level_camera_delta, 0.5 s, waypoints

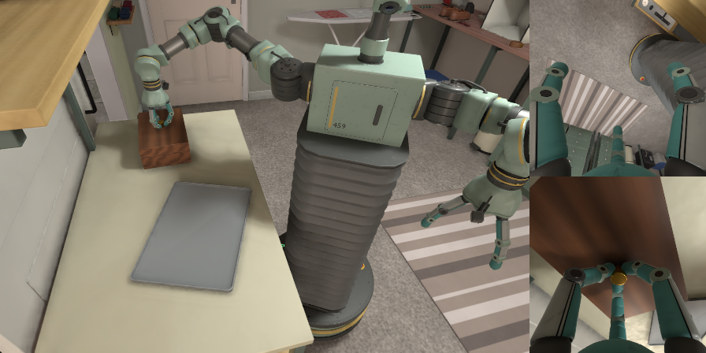R -385 656 1042, 0 100 0, 74 0 -67, 12, tips 0 -13 145, 13 7 145, -13 7 145. L 453 524 428, 0 100 0, -96 0 28, 142, tips 0 82 147, 71 -41 147, -71 -41 147. Base. Camera 764, 2 66 75, 100 -3 0

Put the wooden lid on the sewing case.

R501499500500500500511t500495501i504502501m496502500 L500500500 B500500500
